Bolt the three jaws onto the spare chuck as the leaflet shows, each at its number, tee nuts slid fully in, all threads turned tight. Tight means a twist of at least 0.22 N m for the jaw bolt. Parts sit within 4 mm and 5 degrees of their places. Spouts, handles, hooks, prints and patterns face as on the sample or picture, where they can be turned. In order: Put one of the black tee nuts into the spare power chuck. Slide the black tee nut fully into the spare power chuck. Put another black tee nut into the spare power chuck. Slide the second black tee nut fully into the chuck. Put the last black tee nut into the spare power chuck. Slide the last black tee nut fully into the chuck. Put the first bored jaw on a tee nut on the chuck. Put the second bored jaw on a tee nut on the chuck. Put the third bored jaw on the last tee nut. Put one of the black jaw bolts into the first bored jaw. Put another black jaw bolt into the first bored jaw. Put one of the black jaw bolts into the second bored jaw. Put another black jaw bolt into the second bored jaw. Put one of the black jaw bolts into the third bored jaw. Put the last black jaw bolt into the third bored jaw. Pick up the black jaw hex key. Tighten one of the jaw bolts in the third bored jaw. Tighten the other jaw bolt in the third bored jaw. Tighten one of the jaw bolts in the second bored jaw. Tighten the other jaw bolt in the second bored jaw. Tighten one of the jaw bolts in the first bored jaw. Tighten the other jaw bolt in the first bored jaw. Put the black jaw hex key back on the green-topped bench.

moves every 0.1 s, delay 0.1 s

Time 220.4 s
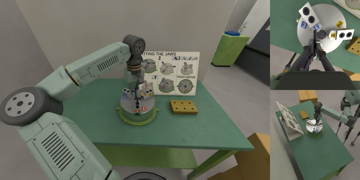C539 R500592349500600500594500535007e435553290

R498500500500494500500
hold
hold
R500500500
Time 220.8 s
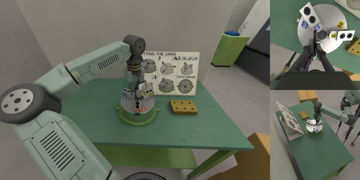C539 R500592349500600500592500540007e435552289

hold
R500501500
R500502500
R500502500
hold
